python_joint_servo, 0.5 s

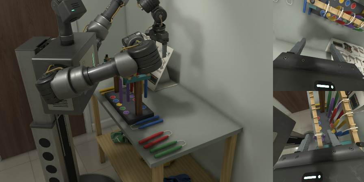R joints 108 0 -90 118 -41 15 -84, 270 152 282, -35 53 -78, 83 56 1, 58. L joints 146 35 -128 119 -68 38 -155, 442 280 342, 0 0 -100, -64 77 0, 82. Torso joints 720. Base. Camera 541 -1160 904, -14 86 -48, 99 14 -4
right.servo_j([1.892, 0.003, -1.569, 2.057, -0.708, 0.270, -1.466])
right.gripper.move(0.058)
left.servo_j([2.548, 0.608, -2.242, 2.069, -1.179, 0.658, -2.697])
left.gripper.move(0.082)
torso.move(0.720)
base.move(0.000, 0.000, 0.000)

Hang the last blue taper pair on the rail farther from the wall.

right.servo_j([2.009, 0.229, -1.516, 2.186, -0.809, 0.307, -1.263])
left.servo_j([2.550, 0.603, -2.225, 2.089, -1.173, 0.660, -2.665])
